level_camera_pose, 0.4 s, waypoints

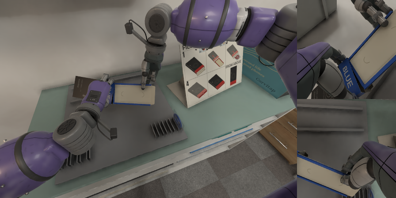R -18 319 339, -26 76 -59, 15 64 75, 0, tips 15 42 124, 23 52 125, 7 52 125, -10 42 56. L -160 343 327, -11 72 69, -17 67 -73, 84, tips 15 1 125, 23 -98 126, 6 -98 126, -10 -44 56. Base. Head -19 49. Camera 491, 0 76 65, 100 0 0
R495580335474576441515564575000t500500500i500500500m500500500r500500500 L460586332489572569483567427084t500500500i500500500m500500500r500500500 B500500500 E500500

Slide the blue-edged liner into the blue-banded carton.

R495581333466575443516564575000t501519492i498493497m499490495r500501500 L460586332489572569483567427069t500492501i500504501m500504500
